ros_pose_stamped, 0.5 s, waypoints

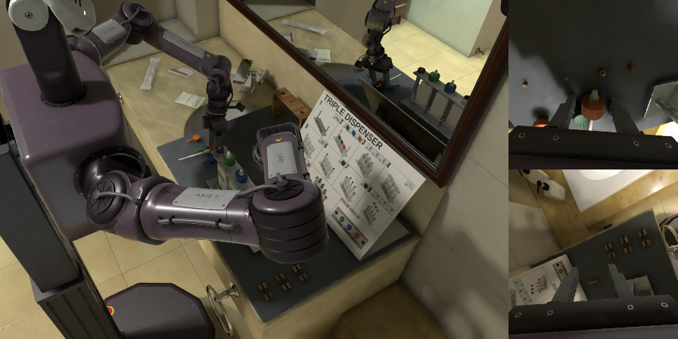R 439 -272 230, 24 -20 -95, -90 31 -29, 46. L 454 272 35, -26 -24 -94, -12 -95 27, 54. Base. Camera 31 -716 1080, 35 58 -73, 87 -50 1
right_pose: {position: {x: 0.4388, y: -0.2723, z: 0.2297}, orientation: {x: -0.566, y: 0.810, z: -0.150, w: 0.041}}
right_gripper: {position: 0.0456}
left_pose: {position: {x: 0.4539, y: 0.2723, z: 0.0353}, orientation: {x: 0.981, y: -0.079, z: -0.123, w: 0.130}}
left_gripper: {position: 0.0535}
base: {forward: 0.0000, left: 0.0000, turn_left: 0.000}

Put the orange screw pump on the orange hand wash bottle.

right_pose: {position: {x: 0.4389, y: -0.2720, z: 0.2298}, orientation: {x: -0.566, y: 0.810, z: -0.150, w: 0.041}}
left_pose: {position: {x: 0.4530, y: 0.2722, z: 0.0336}, orientation: {x: 0.981, y: -0.079, z: -0.124, w: 0.130}}
left_gripper: {position: 0.0005}
base: {forward: 0.0001, left: 0.0000, turn_left: 0.000}
